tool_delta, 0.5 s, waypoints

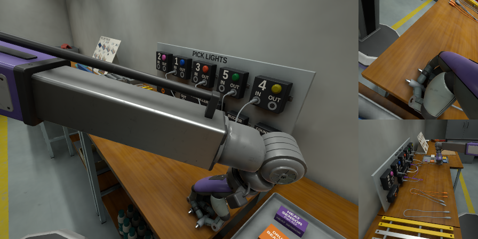R 78 390 258, -5 97 -25, -66 15 73, 0, tips 17 35 105, 19 57 103, 6 35 85, -9 31 78, -18 32 70. Base. Camera 390, 3 46 89, 100 -6 0

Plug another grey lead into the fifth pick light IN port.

R499500508502501500500t501505496i501496497m500500496r500498494l501500496 B500500500
